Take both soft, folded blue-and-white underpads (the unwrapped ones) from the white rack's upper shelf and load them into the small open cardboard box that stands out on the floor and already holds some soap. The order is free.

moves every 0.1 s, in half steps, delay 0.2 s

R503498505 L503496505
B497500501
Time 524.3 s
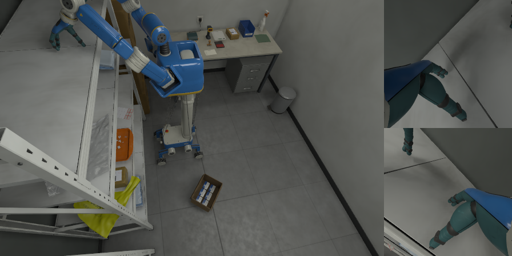C557 R354641513500600500402500479096t515488623i521606624m504606625e407642579 L355641458500600500598500521096t515512623i521394624m504394625e437649446

L502498504 B488500505
B476500510
B464500514
B454500518
B445500522
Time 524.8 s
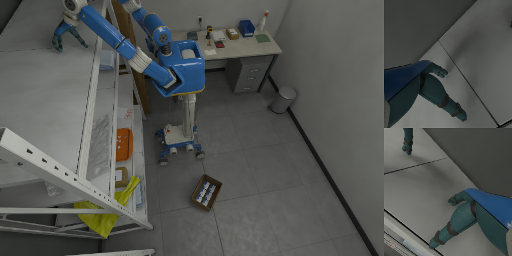C557 R360642512501600500403501477096t515488623i521606624m504606625e414642579 L362642457501600501597499523096t515512623i521394624m504394625e448649447

L524490507 B438499525
B435499527
B433499527
B432499527
B435499526
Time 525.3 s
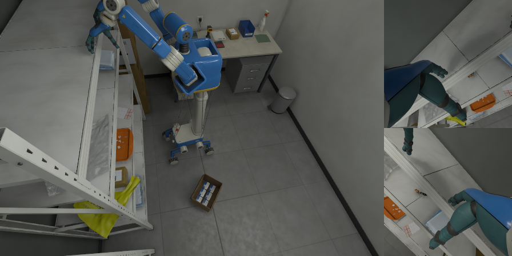C557 R398640510500600500405500468096t515488623i521606624m504606625e442642582 L406640455500600501595500532096t515512623i521394624m504394625e488649452

B441499525
R498498505 B447499522
B456500518
B466500514
B478500509
